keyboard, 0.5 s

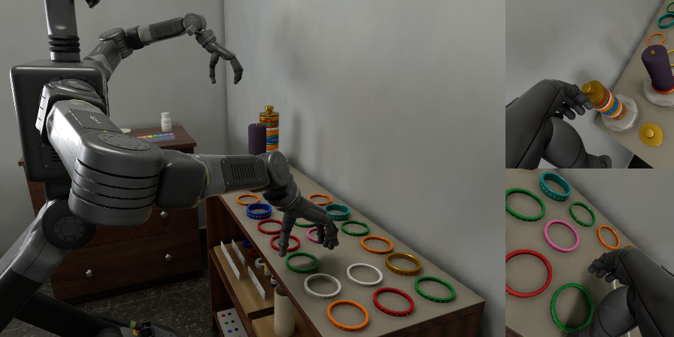R 106 428 699, -1 100 2, 90 0 44, 89, tips 15 -5 124, 21 98 125, 4 99 125, -13 99 122, -28 99 105. L -103 143 1358, 0 100 0, -98 0 18, 67, tips 15 -6 124, 21 -88 125, 4 -88 125, -13 -88 121, -27 -90 108. Base. Camera 475, 0 34 94, 100 1 0

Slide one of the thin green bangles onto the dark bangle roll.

R> d1 f2 s3 x1
